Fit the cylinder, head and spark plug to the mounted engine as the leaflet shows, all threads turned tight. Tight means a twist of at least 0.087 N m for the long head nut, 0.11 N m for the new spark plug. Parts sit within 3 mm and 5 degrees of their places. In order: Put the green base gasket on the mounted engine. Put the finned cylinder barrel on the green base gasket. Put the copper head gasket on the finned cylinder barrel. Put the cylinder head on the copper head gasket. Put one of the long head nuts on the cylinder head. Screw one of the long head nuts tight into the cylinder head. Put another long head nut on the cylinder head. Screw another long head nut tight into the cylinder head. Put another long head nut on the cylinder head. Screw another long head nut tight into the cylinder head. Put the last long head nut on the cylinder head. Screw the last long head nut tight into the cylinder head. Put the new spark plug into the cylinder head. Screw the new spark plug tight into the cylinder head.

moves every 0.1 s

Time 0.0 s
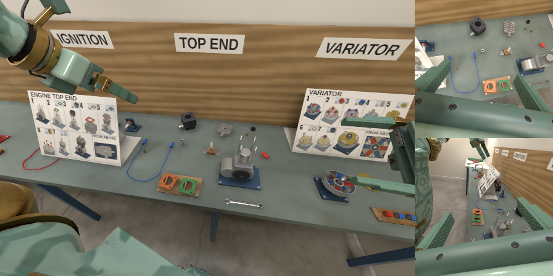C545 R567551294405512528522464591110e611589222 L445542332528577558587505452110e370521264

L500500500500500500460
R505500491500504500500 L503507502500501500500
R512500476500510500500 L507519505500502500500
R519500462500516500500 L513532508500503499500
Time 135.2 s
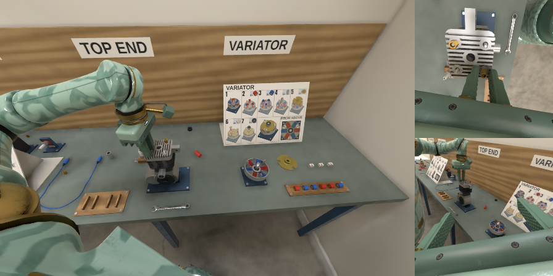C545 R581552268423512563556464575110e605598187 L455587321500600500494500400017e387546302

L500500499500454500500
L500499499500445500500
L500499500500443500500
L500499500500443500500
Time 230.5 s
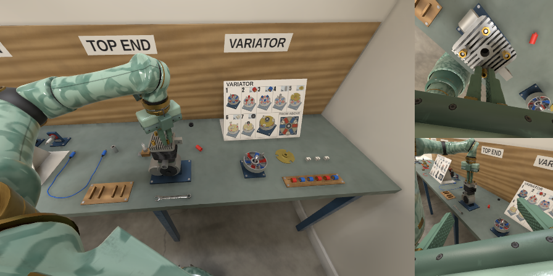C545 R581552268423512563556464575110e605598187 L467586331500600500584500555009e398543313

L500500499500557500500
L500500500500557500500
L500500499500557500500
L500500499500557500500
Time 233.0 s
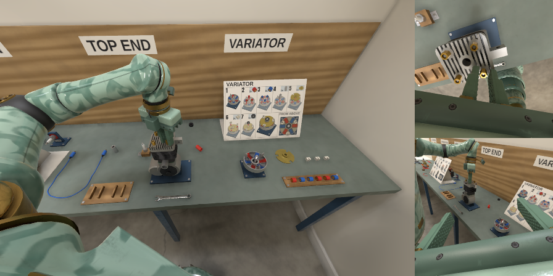C545 R581552268423512563556464575110e605598187 L467587331500600499591500459017e399546314

L499499500501443500500
L500500500500443500500
L500500500500443500500
L500499500500443500500
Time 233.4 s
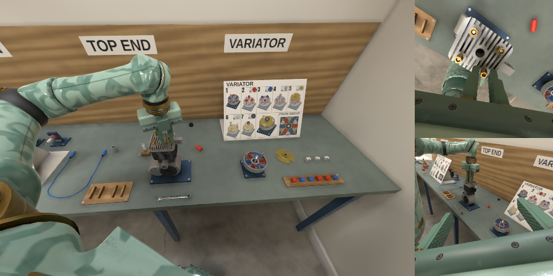C545 R581552268423512563556464575110e605598187 L467587331500600500585500552017e398542313

L500499499500443500500
L500499499501443500500
L500500500501443500500
L499500500500443500500
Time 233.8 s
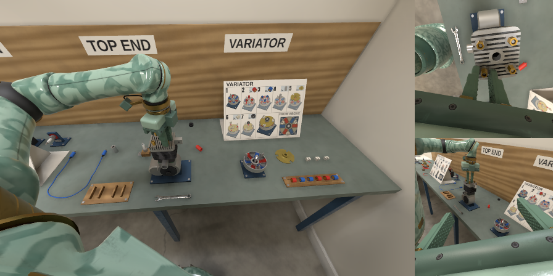C545 R581552268423512563556464575110e605598187 L467586331500600500526500597017e398539313

L499499500500443499500
L500499500500443499500
L500499499500443500500
L500499499500443500500
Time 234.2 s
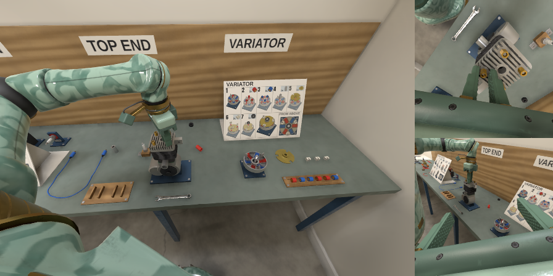C545 R581552268423512563556464575110e605598187 L467586331500600500434500575017e397536313

L500500500500443500500
L500500500500443500500
L500500499500443500500
L500499499501447500500
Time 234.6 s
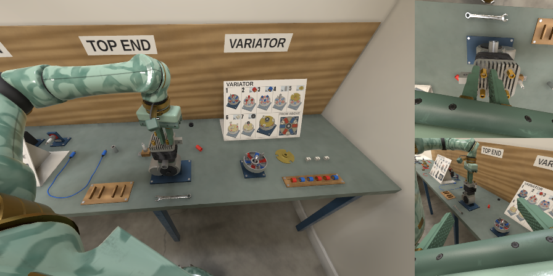C545 R581552268423512563556464575110e605598187 L467587331500600500400500509017e397534313

L500499500501467500500
L500500500500489500500
hold
L499499500500500500500
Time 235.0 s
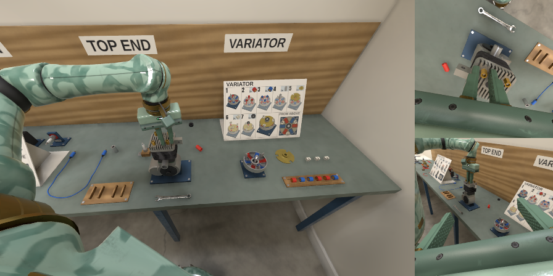C545 R581552268423512563556464575110e605598187 L467587331500600500405500469017e398533313

hold
L500500499500500500483
L500500499500501500500
L500500500500505500500
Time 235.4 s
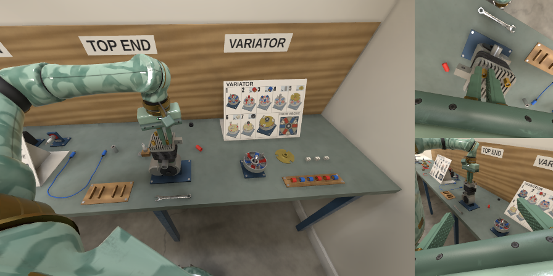C545 R581552268423512563556464575110e605598187 L467586331500600500405500469009e397533313

L499500500500525500500
L499500500500546500500
L499500500500555500500
L499500500499557500500
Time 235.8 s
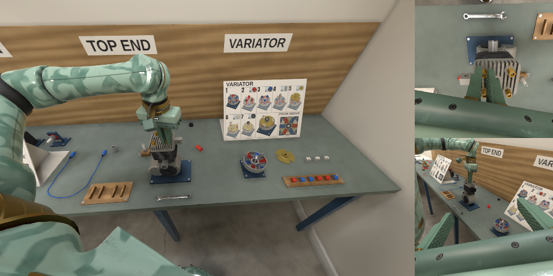C545 R581552268423511563556464575110e605598187 L467586331500600500404500527009e397535313

L500500500500558501500
L500500500500557501500
L500500500500557500500
L500500500500557500500
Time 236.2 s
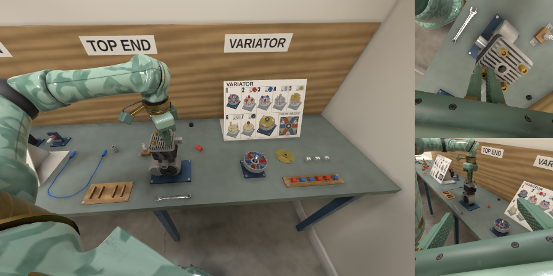C545 R581552268423512563556464575110e605598187 L467586331500600500458500591009e397538313

L500500500500557500500
L500500499500557500500
L500500499500557500500
L500500499500557500500
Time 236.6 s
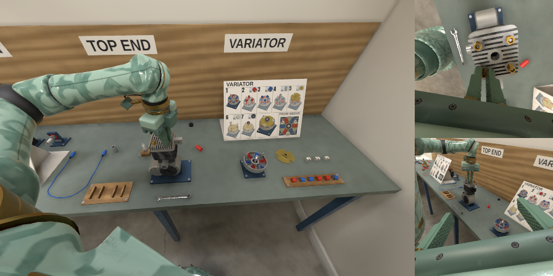C545 R581552268423512563556464575110e605598187 L467587331500600500542500591009e398541313

L500500499500557500500
L500500500500557500500
L500500500500558500500
L500500499500558500500
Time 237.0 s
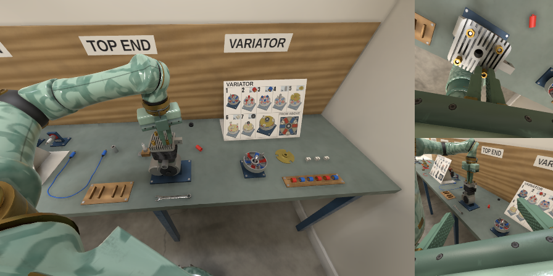C545 R581552268423512563556464575110e605598187 L467587331500600500597500525009e398544313

L500500499500557500500
L500500499500557500500
L500500499500557500500
L500500499500557500500
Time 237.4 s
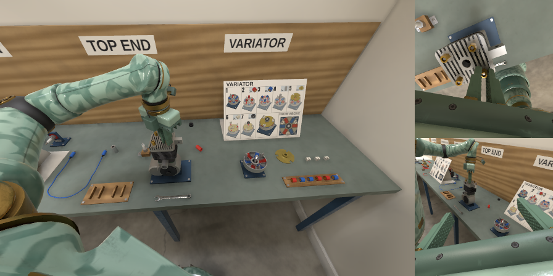C545 R581552268423512563556464575110e605598187 L467587331500600500582500442009e399548313

L500500499500557500500
L500500499500557500500
L500500499500557500500
L500500499500553500500
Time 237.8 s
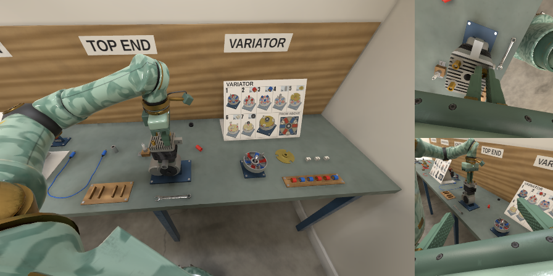C545 R581552268423512563556464575110e605598187 L467587331500600500509500400009e400553313

L500500500500533500500
hold
hold
L500500500500500500500
hold
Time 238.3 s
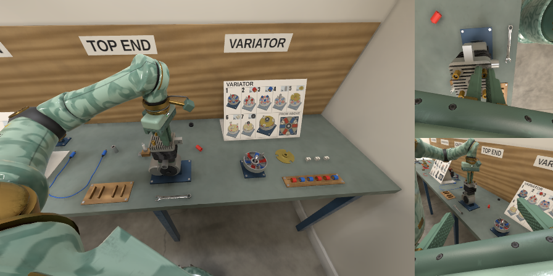C545 R581552268423512563556464575110e605598187 L467587331500600500479500402009e401554314

L500500499500500500510
L500500499500499500508
L500500500500494500500
L500499500500475500500
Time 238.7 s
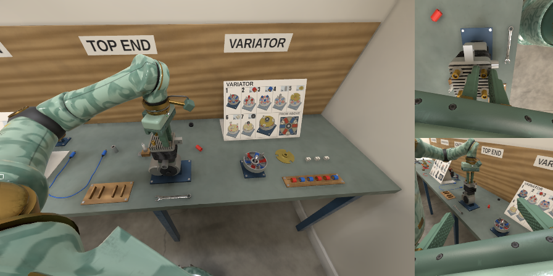C545 R581552268423512563556464575110e605598187 L467587331500600500488500401017e401554314

L500499500500456500500
L499499500500447500500
L499499500500445500500e498491500
L500500500501445500500
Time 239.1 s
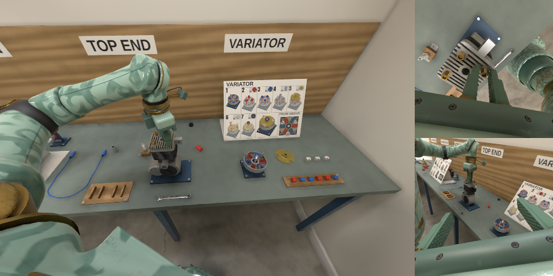C545 R581552268423512563556464575110e605598187 L467586331500600499554500416017e399550314

L500500499501445500500
L500499499500446500500
L500499500500446500500
L500500500500445500500
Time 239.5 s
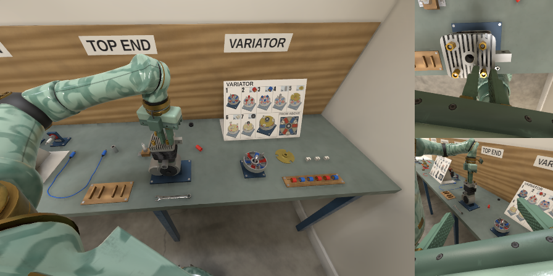C545 R581552268423512563556464575110e605598187 L467587331500600500600500494017e399545314

L499500499500445500500
L499499499500445500500
L500499500500446500500
L500500500500446500500
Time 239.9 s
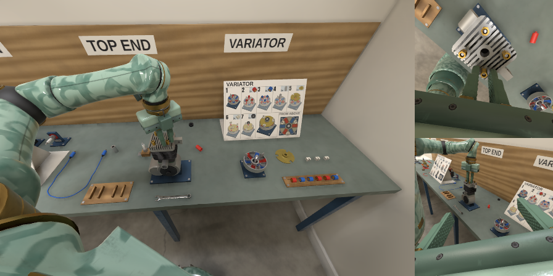C545 R581552268423512563556464575110e605598187 L467586331500600500578500562017e398542313

L500500500500445500500
L500499499501445500500
L499499499501445500500
L499500500500445500500
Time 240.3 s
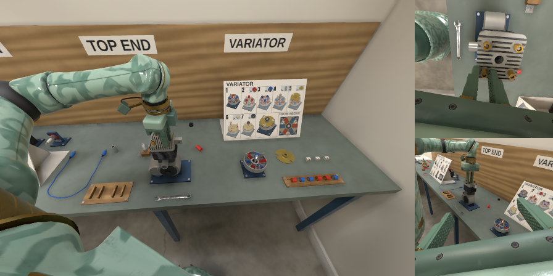C545 R581552268423512563556464575110e605598187 L466587331500600500496500600017e397539313

L500500500500446500500
L501499500500446500500
L500499499500449500500
L499500499500468500500
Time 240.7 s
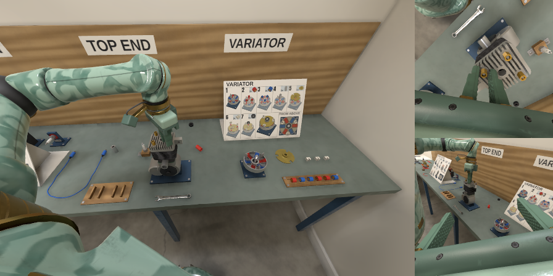C545 R581552268423512563556464575110e605598187 L467586331500600500428500569017e398536313

hold
hold
hold
L500499500500501500483
L500499500500505500500
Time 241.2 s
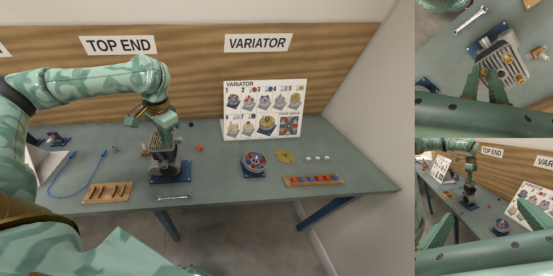C545 R581552268423512563556464575110e605598187 L466587331500600500426500567010e397536313

L500500500500525500500
L500500500500547500500
L500500500500557500500
L500500500500558500500
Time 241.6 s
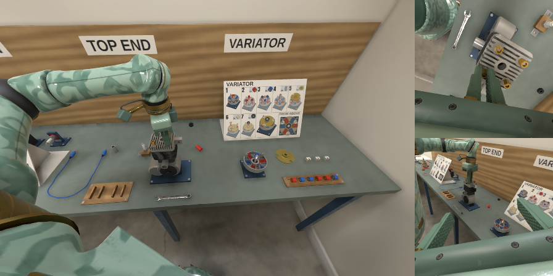C545 R581552268423512563556464575110e605598187 L467587331500600500465500594009e398538313

L500500500500558500500
L500500499500558500500
L500500499500558500500
L500500499499559500500
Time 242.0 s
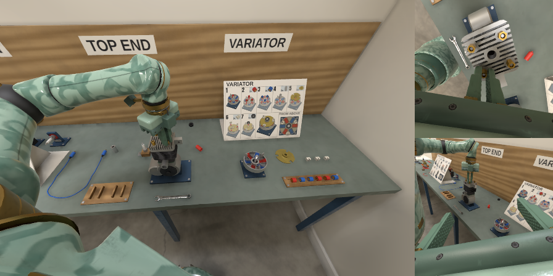C545 R581552268423512563556464575110e605598187 L466587331500600500550500586009e398541313

L500500499499559500500
L500500499500558500500
L500500499500558500500
L500500499500558500500
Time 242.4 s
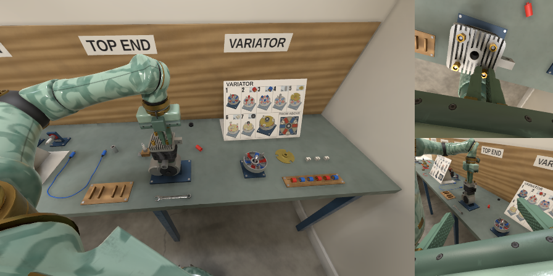C545 R581552268423512563556464575110e605598187 L466587331500600500599500515009e398545313

L500500499500558500500
L500500499500558500500
L500500499500559500500
L500500499500557500500
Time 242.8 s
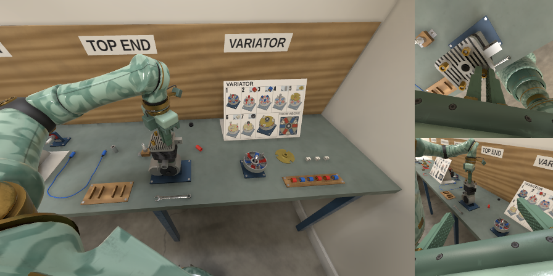C545 R581552268423512563556464575110e605598187 L467587331500600500566500425009e399549313

L500500499500549500500
L500500499500539500500
L500500499500530500500
L500500499500523500500
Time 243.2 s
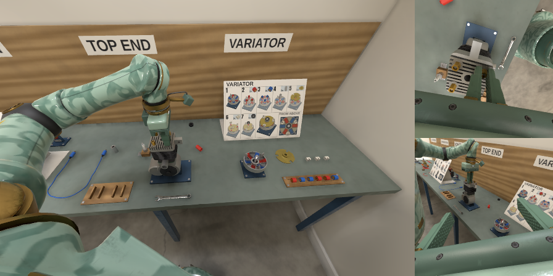C545 R581552268423512563556464575110e605598187 L467587331500600500510500401009e400552313

L500500499500516500500
L500500499500511500500
L500500499500506500500
hold
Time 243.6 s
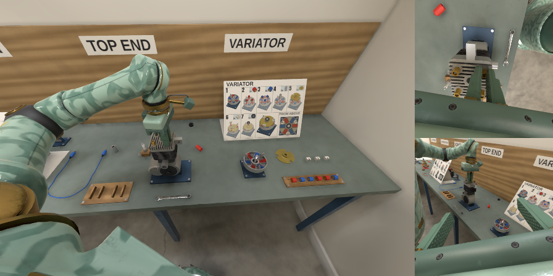C545 R581552268423512563556464575110e605598187 L467587331500600500493500400009e400553313

hold
L500500499500501500525
hold
hold
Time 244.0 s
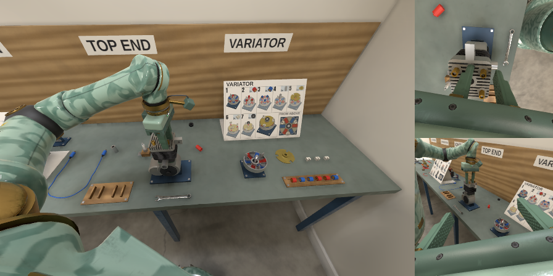C545 R581552268423512563556464575110e605598187 L467587331500600500492500400034e400553313

hold
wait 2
L497484502500492500500
L492470506500482500500
L477468517500469500500
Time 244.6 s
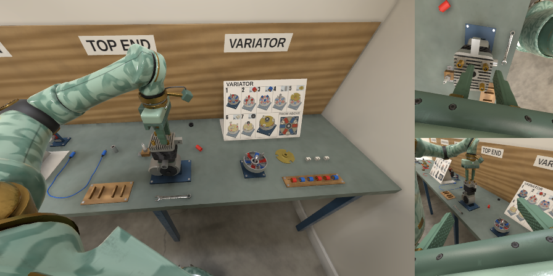C545 R581552268423512563556464575110e605598187 L465580332500600500505500400034e399548314

L463475528500458500500
L454489534500453500500
L451505536500452500500
L453520534500451501500
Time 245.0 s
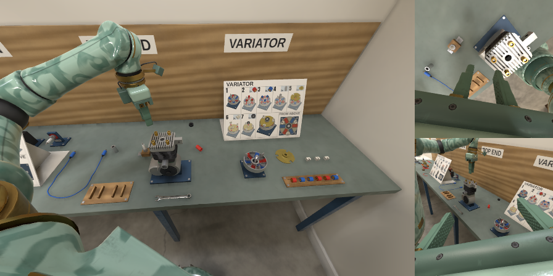C545 R581552268423511563556464575110e605598187 L449574344501600500560500420034e390542307

L457530532500451501500
L463541528500452500500
L468549523501452500500
L475555518501451501500
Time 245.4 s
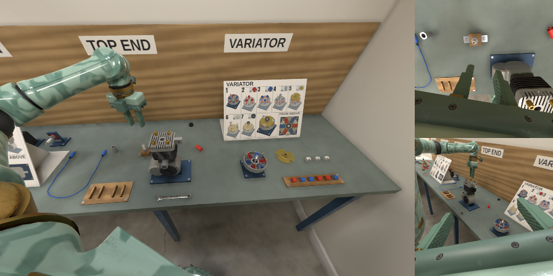C545 R581552268423512563556464575110e605598187 L431589357501600499598499482034e386544302

L482558513501452501500
L490553508501459501500
L495544504501467501500
L498525501501481500500
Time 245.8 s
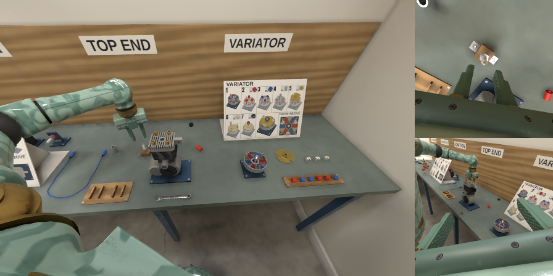C545 R581552268423512563556464575110e605598187 L424614363500600499586500552034e387549302

L500509500
hold
L500500499
L500501499
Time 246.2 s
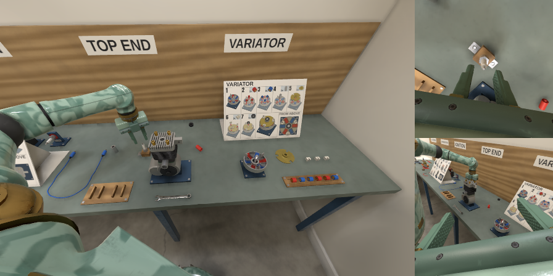C545 R581552268423512563556464575110e605598187 L424616363500600500583500556034e387550302

L500511499500500500500
L501522499500499500500
L501527499
L501526499500499500500
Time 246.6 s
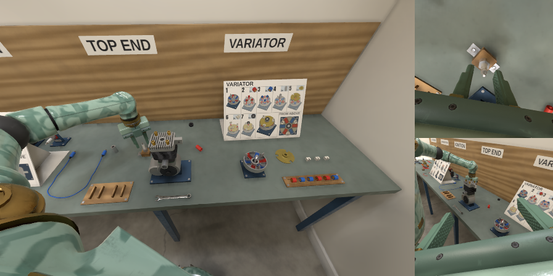C545 R581552268423512563556464575110e605598187 L424623363500600500582500557034e388553303

L500520499
L499515499
L500508500
hold
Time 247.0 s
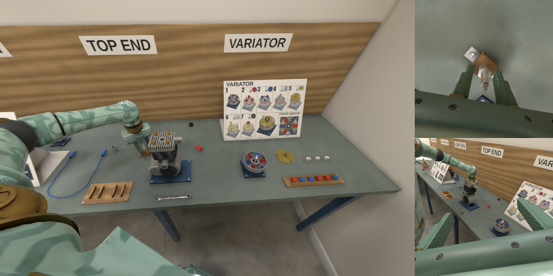C545 R581552268423512563556464575110e605598187 L424631362500600500582500557034e390555303

hold
hold
hold
L500499499500500500466
hold
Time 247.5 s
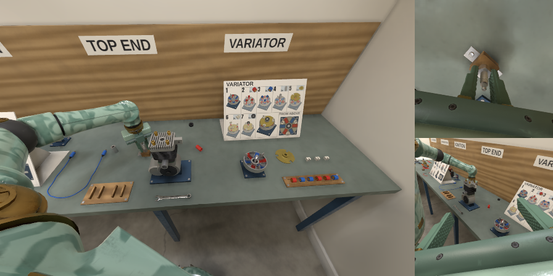C545 R581552268423512563556464575110e605598187 L424631362500600500582500557020e389555303

hold
L500500500
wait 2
L500487500500498500500
L501473500500494500500
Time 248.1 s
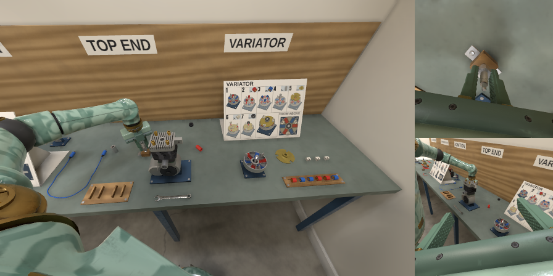C545 R581552268423512563556464575110e605598187 L424628362500600500581500559020e389555303

L503459497500476500500
L506448495500457500500
L509444493499449500500
L511444492499447500500
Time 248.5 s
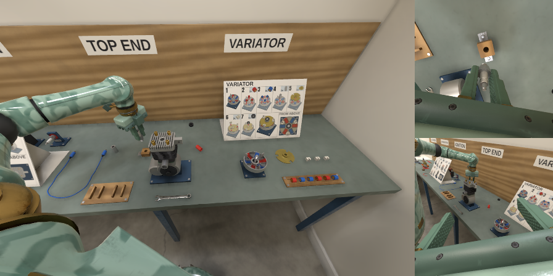C545 R581552268423511563556464575110e605598187 L428606360500600500530500595020e386548301

L513445491499447500500
L515445489499447500500
L518447486500447500500
L523451483500447500500
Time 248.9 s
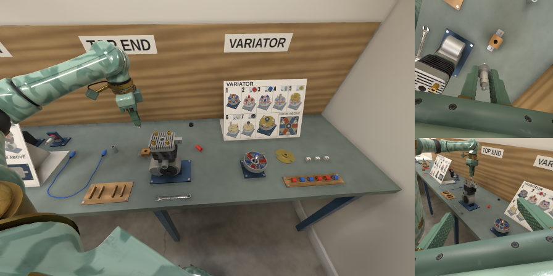C545 R581552268423511563556464575110e605598187 L435582355500600501452499588020e386542302

L529458479499446500500
L535467475499446500500
L541484471500447500500
L542500469500449500500
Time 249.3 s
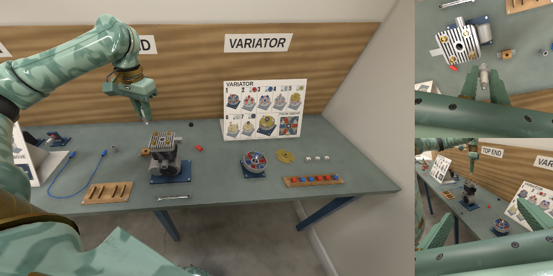C545 R581552268423512563556464575110e605598187 L451572344499600501404499527020e391537307

L536511473499456499500
L527515480499465499500
L515510489500480499500
L505503495
